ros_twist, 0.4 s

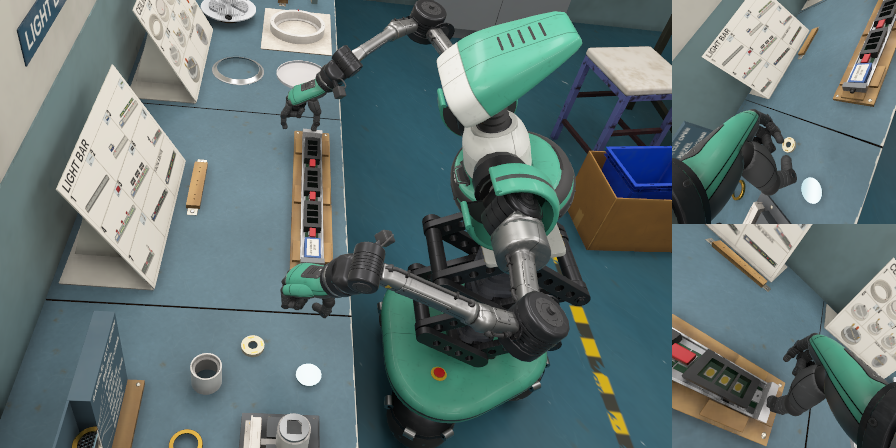R 547 -232 833, -1 0 -100, 100 1 -1, 41, tips 15 8 124, 15 84 125, 6 44 74, -10 40 64, -22 39 59. L 523 443 921, -1 0 -100, -83 56 1, 11, tips 17 -29 106, 18 -65 108, 7 -44 74, -10 -40 66, -21 -39 59. Base. Camera 592 1176 1852, -9 -71 -69, -99 1 12

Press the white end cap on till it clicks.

right_twist: {linear: {x: 0.000, y: 0.001, z: -0.032}, angular: {x: 0.00, y: 0.00, z: 0.00}}
right_gripper: {position: 0.041}
right_thumb: {thumb_x: 0.000, thumb_y: 0.000, thumb_z: 0.000}
right_index: {index_x: 0.000, index_y: 0.000, index_z: 0.000}
right_middle: {middle_x: 0.000, middle_y: 0.000, middle_z: 0.000}
right_ring: {ring_x: 0.000, ring_y: 0.000, ring_z: 0.004}
right_little: {little_x: 0.000, little_y: 0.000, little_z: 0.000}
left_twist: {linear: {x: 0.000, y: 0.000, z: 0.000}, angular: {x: 0.00, y: 0.00, z: 0.00}}
left_gripper: {position: 0.010}
left_thumb: {thumb_x: 0.000, thumb_y: 0.000, thumb_z: 0.000}
left_index: {index_x: 0.000, index_y: 0.000, index_z: 0.000}
left_middle: {middle_x: 0.000, middle_y: 0.000, middle_z: 0.000}
left_ring: {ring_x: 0.000, ring_y: 0.000, ring_z: 0.000}
left_little: {little_x: 0.000, little_y: 0.000, little_z: 0.000}
cmd_vel: {linear: {x: 0.000, y: 0.000}, angular: {z: 0.000}}
